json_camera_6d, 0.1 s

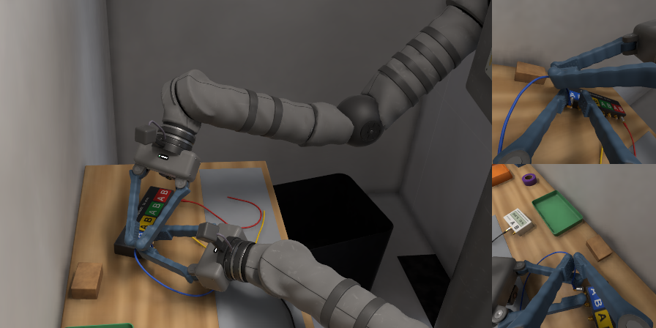R -174 124 946, -32 93 -15, -93 -29 21, 0. L -160 132 996, -88 -10 47, 38 -74 56, 19. Camera 721, 6 -83 -56
{"right": {"position": [-0.174, 0.124, 0.946], "rotation": [-0.153, -0.211, -0.966, -0.934, -0.289, 0.211], "gripper": 0.000}, "left": {"position": [-0.160, 0.132, 0.996], "rotation": [-0.286, -0.669, -0.686, 0.384, -0.736, 0.557], "gripper": 0.019}}

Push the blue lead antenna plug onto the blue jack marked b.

{"right": {"position": [-0.174, 0.124, 0.946], "rotation": [-0.153, -0.212, -0.965, -0.934, -0.289, 0.211], "gripper": 0.000}, "left": {"position": [-0.158, 0.138, 0.993], "rotation": [-0.351, -0.667, -0.657, 0.416, -0.740, 0.529], "gripper": 0.019}}
